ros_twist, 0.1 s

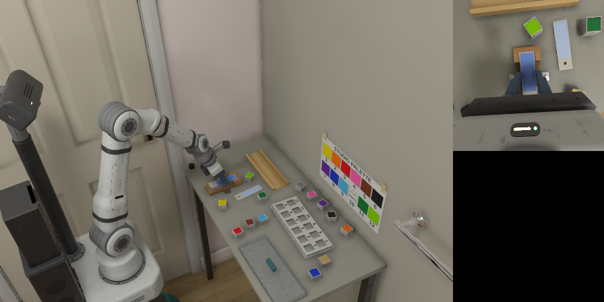R 536 107 837, 39 -4 -92, -9 -100 1, 32. Base. Camera -29 -1069 2022, 35 70 -63, 87 -50 -7

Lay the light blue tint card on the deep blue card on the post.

twist: {linear: {x: 0.000, y: 0.000, z: 0.000}, angular: {x: 0.00, y: 0.00, z: 0.00}}
gripper: {position: 0.031}
cmd_vel: {linear: {x: 0.000, y: 0.000}, angular: {z: 0.00}}
